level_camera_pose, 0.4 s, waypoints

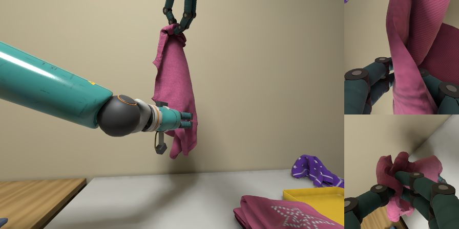R 19 -258 431, -7 77 63, 79 43 -44, 0, tips 0 -12 143, 12 -1 145, -12 0 146. L 39 19 446, 56 7 82, -83 -1 56, 0, tips 0 10 146, 12 -6 147, -12 -5 147. Base. Head -6 0. Camera 310, 0 0 100, 100 0 0
R505436358493577563579543456000t500500500i500500500m500500500 L510505362556507582417499556000t500500500i500500500m500500500 B500500500 E500500

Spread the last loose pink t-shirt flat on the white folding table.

R505435358493577563578543456000t500524486i500482488m500479487 L509505362t500467480i500525486m500525486
